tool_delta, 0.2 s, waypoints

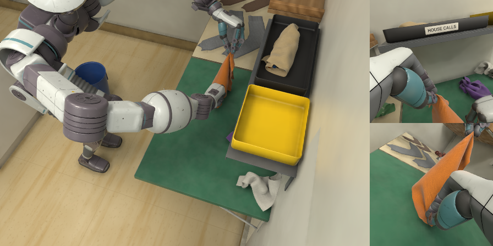R 125 1091 854, 16 96 25, 54 -30 79, 0, tips 17 51 153, 26 60 154, 7 60 154. L 186 889 973, 11 84 -53, -90 32 31, 0, tips 19 -46 154, 26 -63 155, 6 -58 153. Base. Camera 1918, -1 83 56, 100 1 0

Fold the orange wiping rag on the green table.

R500500500500500500501t507527489i502484493m500492496 L500500500t506469488i503520492m501506497 B500500500
